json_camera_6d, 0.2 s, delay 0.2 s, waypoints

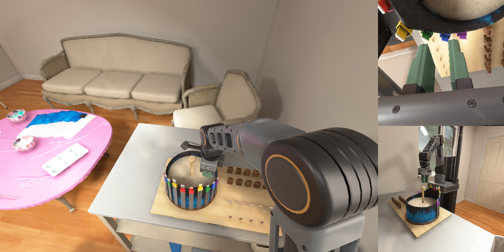R 74 170 660, -1 75 66, 27 -64 72, 20. Base. Camera 1574, 0 -75 -66
{"arm": {"position": [0.074, 0.170, 0.660], "rotation": [-0.964, -0.184, 0.193, 0.267, -0.638, 0.722], "gripper": 0.020}, "base": [0.000, 0.000, 0.000]}

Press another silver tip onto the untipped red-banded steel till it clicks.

{"arm": {"position": [0.154, 0.214, 0.692], "rotation": [-0.975, -0.150, 0.162, 0.221, -0.650, 0.727], "gripper": 0.020}, "base": [0.000, 0.000, 0.000]}
